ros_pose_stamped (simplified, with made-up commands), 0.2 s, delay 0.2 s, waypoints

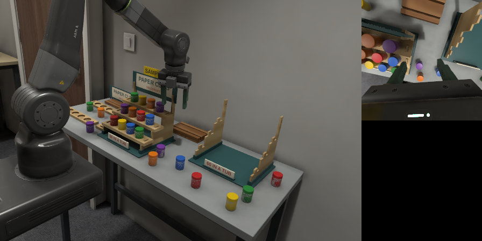R 499 -102 1017, 13 4 -99, 35 -94 1, 70. Base. Camera -256 -732 1358, 73 57 -38, 64 -76 9
pose: {position: {x: 0.4986, y: -0.1020, z: 1.0173}, orientation: {x: -0.982, y: -0.178, z: -0.068, w: 0.007}}
gripper: {position: 0.0702}
base: {forward: 0.0000, left: 0.0000, turn_left: 0.000}

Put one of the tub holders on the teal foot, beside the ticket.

pose: {position: {x: 0.4461, y: -0.0117, z: 1.0201}, orientation: {x: -0.957, y: -0.285, z: -0.054, w: 0.016}}
base: {forward: 0.0000, left: 0.0001, turn_left: 0.000}
